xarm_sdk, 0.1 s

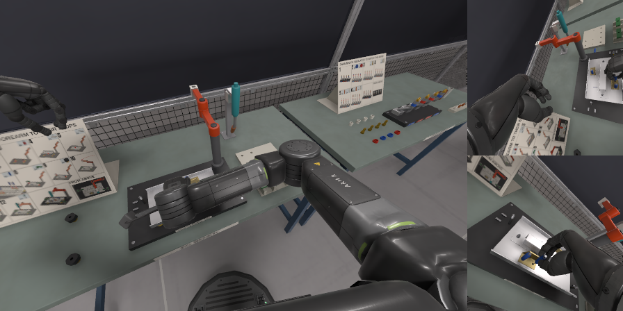R 365 127 105, 9 2 -100, 96 26 9, 3, tips 15 38 124, 24 58 125, 6 55 125, -10 43 56, -22 42 51. L 452 360 371, 0 0 -100, -82 57 0, 12, tips 15 -33 125, 24 -60 126, 6 -61 125, -10 -40 66, -22 -39 60. Base. Head -9 47. Camera 72 -9 616, 67 -11 -73, -15 -99 0
right.set_servo_cartesian([364.7, 127.3, 105.1, 174.8, 0.3, 105.1])
right.set_gripper_position(28)
right.move_thumb(15.5, 38.4, 124.4)
right.move_index(24.0, 57.8, 125.4)
right.move_middle(6.1, 55.2, 125.3)
right.move_ring(-10.0, 42.9, 55.8)
right.move_little(-21.8, 41.7, 51.2)
left.set_servo_cartesian([452.1, 360.0, 370.8, -179.9, 0.1, -125.0])
left.set_gripper_position(110)
left.move_thumb(14.8, -33.0, 124.8)
left.move_index(23.8, -60.4, 125.5)
left.move_middle(6.3, -60.6, 124.8)
left.move_ring(-9.7, -39.9, 66.0)
left.move_little(-21.5, -38.8, 59.8)
base.move(0.0, 0.0, 0.0)
head.move(-8.9, 46.9)

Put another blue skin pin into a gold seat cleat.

right.set_servo_cartesian([364.7, 127.0, 105.2, 174.9, 0.3, 105.2])
right.set_gripper_position(0)
right.move_thumb(16.4, 46.3, 121.8)
right.move_index(22.8, 53.0, 123.3)
right.move_middle(6.0, 52.1, 124.0)
right.move_ring(-10.1, 43.2, 55.6)
right.move_little(-21.4, 41.7, 51.2)
left.set_servo_cartesian([452.2, 359.8, 370.8, -179.9, 0.1, -125.0])
left.set_gripper_position(109)
left.move_thumb(14.8, -33.3, 124.8)
left.move_little(-21.2, -38.9, 59.0)
base.move(-0.1, 0.1, 0.0)
